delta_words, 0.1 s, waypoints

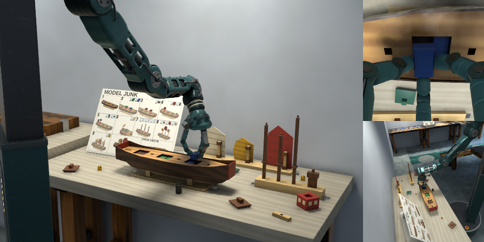R 60 517 1644, 0 100 0, -50 0 86, 24, tips 0 -21 152, 19 11 152, -15 8 150. Base. Camera 1377, 0 24 97, 100 0 0

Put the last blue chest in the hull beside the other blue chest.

R right 1 down 13 near 3 tipnear 1 cw 1 tipleft 1 close 15t500504499i495497498m500500500 B500500500
